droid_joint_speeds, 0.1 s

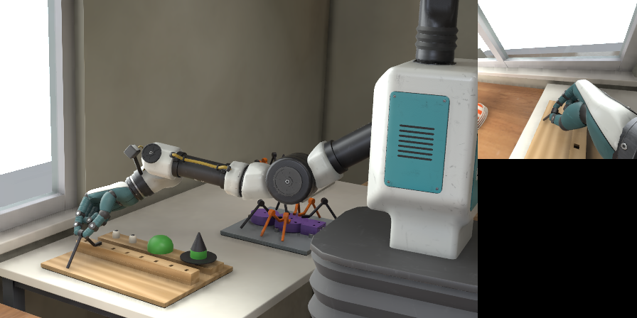R joints 50 -9 47 28 -50 17, 716 -12 84, 8 70 -71, 99 -11 0, 2, tips 15 35 125, 15 60 126, 6 44 75, -10 40 66, -21 39 60. Torso joints 400. Base. Camera -299 1294 663, 43 -87 -24, -89 -45 3

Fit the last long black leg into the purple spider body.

[0.01, 0.01, 0.03, -0.01, -0.04, 0.02, 1.00, 0.010, 0.035, -0.017, 0.010, -0.045, -0.017, 0.000, -0.009, -0.010, 0.000, -0.001, -0.010, -0.003, 0.001, -0.010, 0.000, 0.000, 0.000, 0.00]
